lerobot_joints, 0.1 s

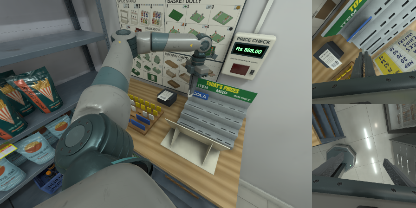R joints -14 130 20 118 -55 74 -145, 457 -391 351, 0 0 -100, 0 -100 0, 128. L joints 112 62 -110 95 -80 88 21, 593 458 231, 0 0 -100, -17 -98 0, 5. Torso joints 765. Base. Head 57 41. Camera 100 72 639, 41 64 -65, 84 -54 0
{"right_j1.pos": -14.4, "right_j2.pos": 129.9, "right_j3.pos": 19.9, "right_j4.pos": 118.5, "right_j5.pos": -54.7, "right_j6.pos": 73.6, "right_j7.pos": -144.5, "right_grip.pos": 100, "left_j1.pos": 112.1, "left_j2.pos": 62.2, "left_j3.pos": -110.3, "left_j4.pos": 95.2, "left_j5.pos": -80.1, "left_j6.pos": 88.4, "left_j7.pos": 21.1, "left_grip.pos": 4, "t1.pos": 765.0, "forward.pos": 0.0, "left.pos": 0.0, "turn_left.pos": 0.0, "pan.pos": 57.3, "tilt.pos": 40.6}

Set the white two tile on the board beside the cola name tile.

{"right_j1.pos": -14.4, "right_j2.pos": 129.9, "right_j3.pos": 19.9, "right_j4.pos": 118.5, "right_j5.pos": -54.6, "right_j6.pos": 73.7, "right_j7.pos": -144.5, "right_grip.pos": 100, "left_j1.pos": 110.9, "left_j2.pos": 57.9, "left_j3.pos": -108.7, "left_j4.pos": 91.1, "left_j5.pos": -79.1, "left_j6.pos": 88.9, "left_j7.pos": 8.9, "left_grip.pos": 0, "t1.pos": 765.0, "forward.pos": 0.0, "left.pos": -0.1, "turn_left.pos": 0.0, "pan.pos": 57.3, "tilt.pos": 40.6}
